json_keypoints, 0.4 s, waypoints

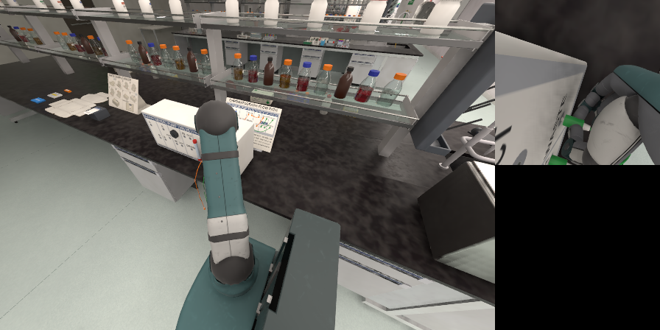R 363 -463 904, 71 -53 -46, -52 5 -85, 0, tips 16 35 106, 18 57 108, 7 45 63. Base. Head -66 46. Camera -27 101 1595, 29 -64 -72, -91 -41 0
{"arm": {"points": [278.3, -399.6, 959.6, 368.5, -464.0, 912.7, 357.9, -462.9, 895.3], "thumb": [16.2, 35.4, 105.8], "index": [18.4, 56.7, 108.1], "middle": [6.5, 44.8, 62.6]}, "base": [0.0, 0.0, 0.000], "head": [-1.149, 0.798]}

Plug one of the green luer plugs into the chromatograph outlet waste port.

{"arm": {"points": [280.0, -408.2, 960.4, 370.1, -473.0, 913.6, 359.7, -472.1, 896.5], "thumb": [20.7, 52.8, 95.9], "index": [22.0, 40.1, 97.2], "middle": [6.5, 44.8, 62.7]}, "head": [-1.147, 0.798]}
